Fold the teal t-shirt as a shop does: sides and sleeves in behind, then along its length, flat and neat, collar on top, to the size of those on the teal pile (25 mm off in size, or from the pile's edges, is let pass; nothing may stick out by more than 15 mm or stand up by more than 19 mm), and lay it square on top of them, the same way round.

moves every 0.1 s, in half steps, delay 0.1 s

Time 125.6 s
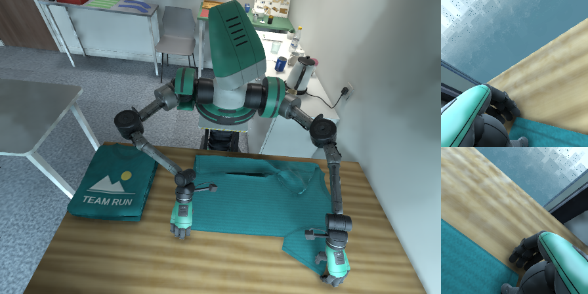C550 R493702315500600500498500400034t515523624i521572625m504571625r488572622l472574609e428649395 L617703280500600500485500599034t515478624i521429626m504429625r487428622l473426609e621632385

R500506504t500503500i500496500m500497500r500497500l500497500 L500508504t500499500i500501500m500501500r500503500l500503500
R500506504t501508499i500496500r500497500l500497500 L500506504t501488498i500506499m500503500r500504500l500504500
R498506504t500498501i500501501r500499500l500499500 L501506503t502480494i500510497m500506499
R498506504t501501500i500499500m500499500r500496500l500496500 L500506504t503472490i499516495m500509497r500503500
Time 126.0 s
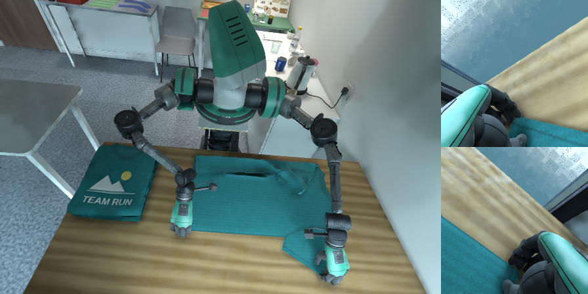C550 R493702316500600500498500400024t515529623i521567625m504568625r488567622l472569609e427649396 L617703281500600500485500599024t515471623i521434625m504431625r487434622l472432609e622631386

R498506504t502513497i500492498m500495499r500496500l500496500 Lt503476491i499513496m500508498r500503500l500503500
R500506506t503523492i500486496m500492498 L498502504i500509498m500506499r500504500l500504500
Rt503526490i500485495m500492497r500498500l500498500 L498502504m500504499r500504500l500504500
R500504504t502519492i499489497m500493498r500497500l500497500 L498506506t502487495i500511497m500504500r500504500l500504500
